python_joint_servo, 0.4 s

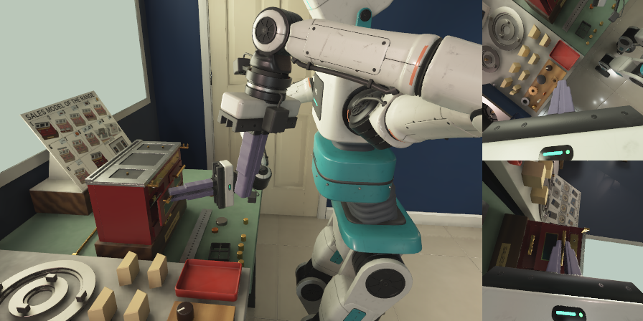R joints 74 3 -121 98 -30 -77 29, 518 146 184, 86 50 0, 0 0 100, 8. L joints 37 111 -10 130 -64 90 -11, 304 380 334, 20 0 -98, -69 -71 -14, 0. Torso joints 362. Base. Camera 249 871 592, 11 -92 -38, -99 -12 -1
right.servo_j([1.293, 0.059, -2.112, 1.716, -0.523, -1.336, 0.498])
right.gripper.move(0.008)
left.servo_j([0.653, 1.942, -0.174, 2.273, -1.124, 1.574, -0.199])
left.gripper.move(0.000)
torso.move(0.362)
base.move(0.000, 0.000, 0.000)

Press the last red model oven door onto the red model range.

right.servo_j([1.295, 0.066, -2.110, 1.701, -0.527, -1.316, 0.508])
right.gripper.move(0.000)
left.servo_j([0.656, 1.941, -0.176, 2.274, -1.123, 1.574, -0.200])
